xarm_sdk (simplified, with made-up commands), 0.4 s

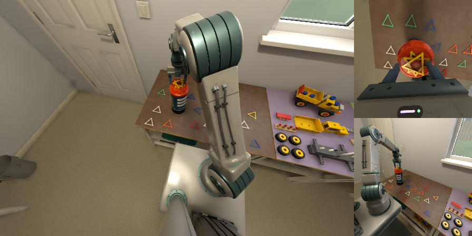R 504 291 1025, 0 0 -100, 24 -97 0, 73. Base. Camera -13 166 1538, 47 12 -87, 24 -97 0
arm.set_servo_cartesian([503.6, 290.9, 1025.2, -180.0, 0.1, 13.8])
arm.set_gripper_position(566)
base.move(0.0, 0.0, 0.0)

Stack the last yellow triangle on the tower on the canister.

arm.set_servo_cartesian([508.5, 256.3, 1050.5, -180.0, 0.0, 13.3])
